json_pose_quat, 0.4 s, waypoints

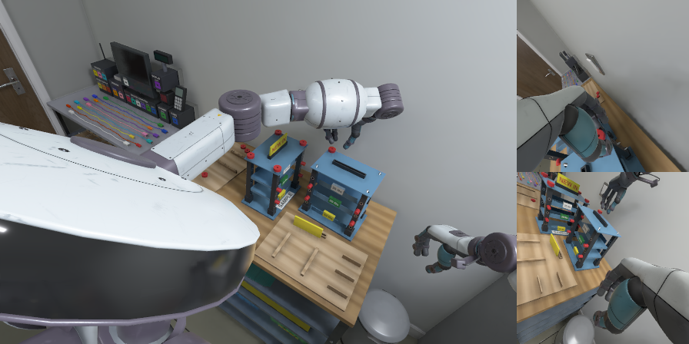R 732 -244 197, 1 0 -100, 67 74 1, 31, tips 22 32 153, 33 84 154, 9 83 154. L 903 193 291, 1 0 -100, 2 -100 0, 34, tips 21 -30 153, 34 -85 154, 9 -85 154. Base. Camera 68 -180 890, 54 51 -67, 72 -69 5
{"right": {"position": [0.732, -0.244, 0.197], "rotation": [0.002, 0.361, 0.932, 0.003], "gripper": 0.031, "thumb": [0.022, 0.032, 0.153], "index": [0.033, 0.084, 0.154], "middle": [0.009, 0.083, 0.154]}, "left": {"position": [0.903, 0.193, 0.291], "rotation": [0.002, 1.000, 0.009, 0.007], "gripper": 0.034, "thumb": [0.021, -0.030, 0.153], "index": [0.034, -0.085, 0.154], "middle": [0.009, -0.085, 0.154]}, "base": [0.000, 0.000, 0.000]}

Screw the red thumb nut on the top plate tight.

{"right": {"position": [0.732, -0.244, 0.196], "rotation": [0.003, 0.368, 0.930, 0.002], "index": [0.033, 0.083, 0.154]}, "left": {"position": [0.889, 0.201, 0.289], "rotation": [0.003, 1.000, 0.005, 0.008], "thumb": [0.022, -0.030, 0.153]}}
